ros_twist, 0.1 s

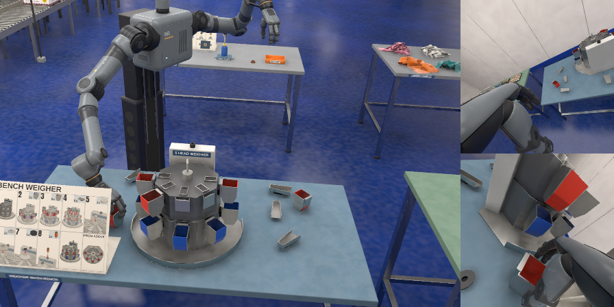R 336 -662 792, -1 1 -100, 99 11 -1, 69, tips 16 4 124, 27 89 125, 6 89 124, -13 40 67. L 469 280 1313, 1 1 -100, -86 51 0, 69, tips 17 -4 124, 27 -89 125, 6 -89 125, -13 -40 67. Base. Camera 1412 -1553 1865, -45 74 -51, 84 54 5

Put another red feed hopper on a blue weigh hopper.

right_twist: {linear: {x: 0.000, y: 0.000, z: 0.000}, angular: {x: 0.00, y: 0.00, z: 0.00}}
right_gripper: {position: 0.069}
right_thumb: {thumb_x: 0.000, thumb_y: 0.000, thumb_z: 0.000}
right_index: {index_x: 0.000, index_y: 0.000, index_z: 0.000}
right_middle: {middle_x: 0.000, middle_y: 0.000, middle_z: 0.000}
right_ring: {ring_x: 0.000, ring_y: 0.000, ring_z: 0.000}
left_twist: {linear: {x: 0.000, y: 0.000, z: 0.000}, angular: {x: 0.00, y: 0.00, z: 0.00}}
left_gripper: {position: 0.069}
left_thumb: {thumb_x: 0.000, thumb_y: 0.000, thumb_z: 0.000}
left_index: {index_x: 0.000, index_y: 0.000, index_z: 0.000}
left_middle: {middle_x: 0.000, middle_y: 0.000, middle_z: 0.000}
left_ring: {ring_x: 0.000, ring_y: 0.000, ring_z: 0.000}
cmd_vel: {linear: {x: 0.000, y: 0.000}, angular: {z: 0.00}}
